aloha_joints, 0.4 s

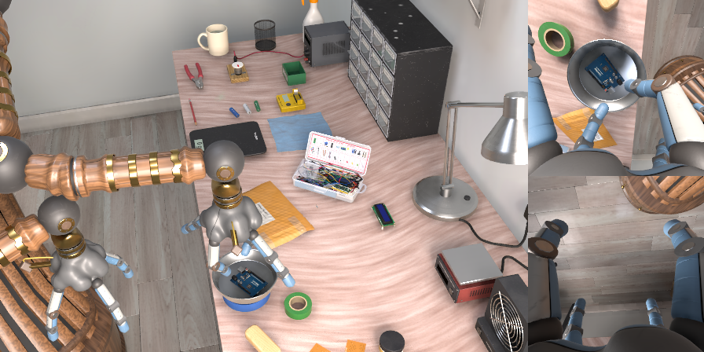R joints 28 41 -94 105 42 -99 -15, 494 51 2, 0 0 -100, 0 100 0, 195, tips 0 -110 179, 109 0 179, 0 109 179, -109 0 179. L joints -39 66 90 86 -65 -88 46, 738 291 96, 1 0 -100, 6 -100 0, 47, tips 0 34 179, 146 0 158, 0 -33 179, -146 0 158. Torso joints 365. Camera 1379 -327 1087, -50 57 -65, 78 63 -5
[-0.683, 1.149, 1.566, 1.500, -1.140, -1.541, 0.810, 0.24, 0.000, 0.034, 0.179, 0.146, 0.000, 0.158, 0.000, -0.033, 0.179, -0.146, 0.000, 0.158, 0.485, 0.722, -1.643, 1.837, 0.727, -1.722, -0.255, 1.00, 0.000, -0.110, 0.179, 0.109, 0.000, 0.179, 0.000, 0.109, 0.179, -0.109, 0.000, 0.179, 0.365]

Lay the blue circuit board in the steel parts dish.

[-0.687, 1.222, 1.509, 1.624, -1.218, -1.643, 0.720, 0.24, 0.000, 0.033, 0.179, 0.146, 0.000, 0.157, -0.001, -0.034, 0.179, -0.146, 0.000, 0.158, 0.485, 0.721, -1.644, 1.835, 0.726, -1.720, -0.256, 1.00, 0.000, -0.110, 0.179, 0.109, 0.000, 0.179, 0.000, 0.109, 0.179, -0.109, 0.000, 0.179, 0.366]
